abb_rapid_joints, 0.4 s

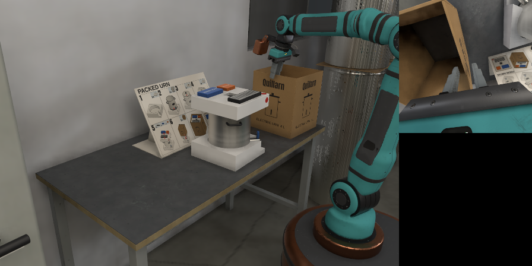R joints 25 -15 110 3 73 -16, 511 -191 280, 20 -3 -98, 16 99 0, 30. Base. Camera -159 1285 646, 55 -74 -38, -80 -59 0
MoveAbsJ [24.5,-14.7,110.1,3.4,73.1,-15.9], vmax, fine, tool0;
g_MoveTo 30.2;
Set_base [0.0,0.0,0.0];

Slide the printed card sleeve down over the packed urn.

MoveAbsJ [24.5,-14.7,110.6,3.4,72.7,-15.9], vmax, fine, tool0;
g_MoveTo 0.3;
Set_base [0.2,-0.2,0.0];
